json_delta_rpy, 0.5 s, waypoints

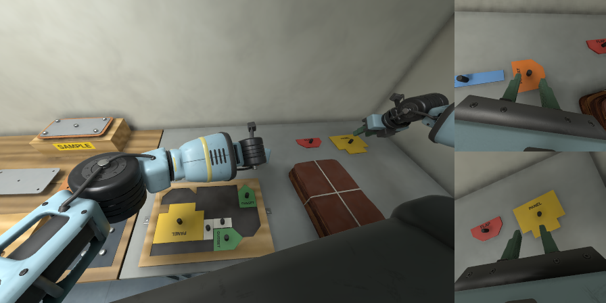R 517 -673 111, 45 -15 -88, -32 -95 0, 38. L 553 -218 69, 57 -32 -76, -50 -87 0, 38. Base. Head -14 48. Camera 176 -19 542, 65 -16 -74, -24 -97 0

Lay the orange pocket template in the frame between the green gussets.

{"right": {"position": {"x": 9.8, "y": -35.4, "z": -42.0}, "rotation": {"roll": -0.3, "pitch": -0.2, "yaw": -0.7}}, "left": {"position": {"x": 0.0, "y": 0.1, "z": 0.8}}, "base": {"forward": -0.2, "left": 0.2, "turn_left": 0.0}, "head": {"pan": 0.0, "tilt": -0.1}}
